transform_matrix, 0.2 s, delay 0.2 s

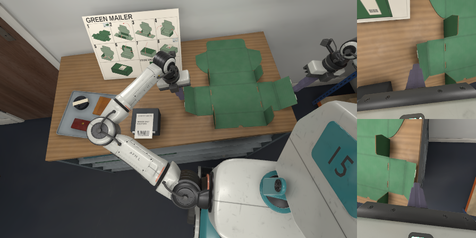R 534 -220 62, -3 20 -98, 16 -97 -20, 0. L 447 303 61, 3 -19 -98, 16 -97 19, 0. Base. Camera 46 234 819, 35 9 -93, 11 -99 -5
right matrix: 0.987 0.158 -0.029 0.534 0.160 -0.967 0.196 -0.220 0.003 -0.198 -0.980 0.062; gripper: 0.000
left matrix: 0.986 0.164 0.031 0.447 0.167 -0.967 -0.192 0.303 -0.001 0.195 -0.981 0.061; gripper: 0.000
base: 0.000 0.000 0.000

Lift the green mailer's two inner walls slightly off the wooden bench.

right matrix: 0.986 0.163 -0.024 0.535 0.164 -0.974 0.157 -0.216 0.002 -0.159 -0.987 0.094; gripper: 0.015
left matrix: 0.985 0.167 0.037 0.445 0.171 -0.973 -0.157 0.301 0.010 0.161 -0.987 0.094; gripper: 0.015
